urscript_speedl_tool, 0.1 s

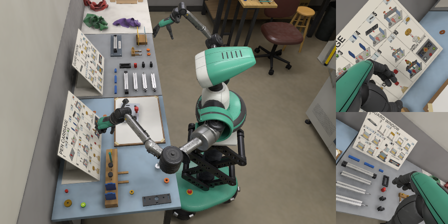R 30 957 1556, 0 100 -1, -99 0 12, 96, tips 15 -12 123, 21 106 124, 4 106 125, -13 107 122, -28 104 102. L -257 1150 908, -2 100 1, 98 2 -18, 36, tips 15 -21 125, 24 -72 125, 7 -72 126, -10 -40 66, -21 -39 60. Base. Camera 1286, 5 73 68, 100 -6 0

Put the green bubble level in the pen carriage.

speedl(in_tool([0.000, 0.000, 0.000, 0.00, 0.00, 0.00]), a=5) # right
rq_move(0) # right
set_thumb([0.000, 0.000, 0.000]) # right
set_index([0.000, 0.000, 0.000]) # right
set_middle([0.000, 0.000, 0.000]) # right
set_ring([0.000, 0.000, 0.000]) # right
set_little([0.000, 0.000, 0.000]) # right
speedl(in_tool([-0.231, 0.009, -0.003, 0.01, 0.03, -0.33]), a=5) # left
rq_move(159) # left
set_thumb([0.000, 0.000, 0.000]) # left
set_index([0.000, 0.000, 0.000]) # left
set_middle([0.000, 0.000, 0.000]) # left
set_ring([0.000, 0.000, 0.000]) # left
set_little([0.000, 0.000, 0.000]) # left
set_base([0.000, 0.000, 0.00])
